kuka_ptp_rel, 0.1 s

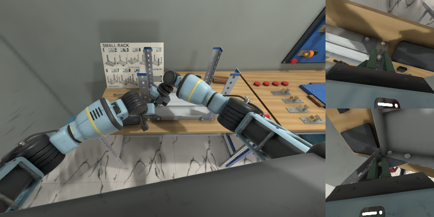R joints 81 12 -65 52 96 -74 -146, 577 -12 80, -13 62 -77, -14 -78 -61, 12. L joints 75 15 -72 90 41 -78 60, 544 -2 74, 41 -19 -89, 17 98 -13, 18. Torso joints 478. Base. Head -10 49. Camera 140 -14 576, 65 -11 -75, -17 -99 0

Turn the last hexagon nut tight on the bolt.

R: GRIP(0.0)
L: PTP_REL {A1 -3.72, A2 2.27, A3 3.74, A4 -0.25, A5 5.94, A6 7.63, A7 -3.48}
